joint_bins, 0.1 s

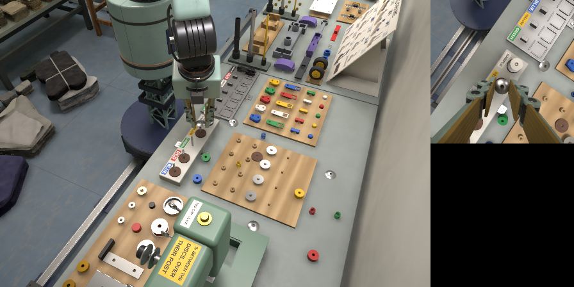R joints 47 43 115 7 34 -169, 476 -441 871, -9 19 -98, 90 44 0, 29. Torso joints 149. Base. Camera 817 -1062 1590, -27 59 -76, 91 42 0

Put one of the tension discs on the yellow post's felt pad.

128 129 128 128 127 128 37 128 128 128 128
